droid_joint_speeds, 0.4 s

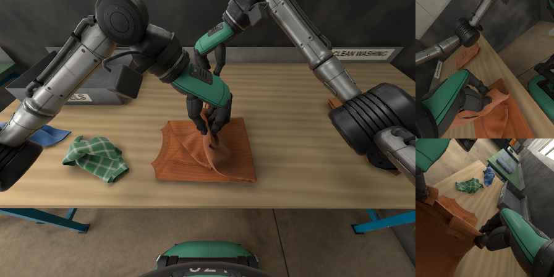R joints 79 15 -47 69 84 -92 -44, 561 -6 223, 0 -1 -100, 0 100 -1, 3, tips 16 33 125, 22 51 126, 1 51 126, -12 47 122, -28 49 109. L joints 68 34 -48 122 88 -86 -12, 363 -5 226, 0 0 -100, -1 100 0, 1, tips 17 -36 125, 21 -53 126, 9 -52 126, -12 -48 122, -27 -49 109. Torso joints 241. Base. Head 0 45. Camera 136 -1 485, 61 0 -79, 0 -100 0

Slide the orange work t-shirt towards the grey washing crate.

[-0.03, -0.06, -0.03, -0.03, -0.04, 0.06, 0.01, 1.00, 0.000, 0.000, 0.000, 0.000, 0.000, 0.000, 0.000, 0.000, 0.000, 0.000, 0.000, 0.000, 0.000, 0.000, 0.000, -0.10, 0.12, 0.04, 0.05, 0.02, 0.03, -0.09, 1.00, 0.000, 0.000, 0.000, 0.000, 0.000, 0.000, 0.000, 0.000, 0.000, 0.000, 0.000, 0.000, 0.000, 0.000, 0.000, 0.000, 0.000, 0.000, 0.000, 0.00, 0.00]
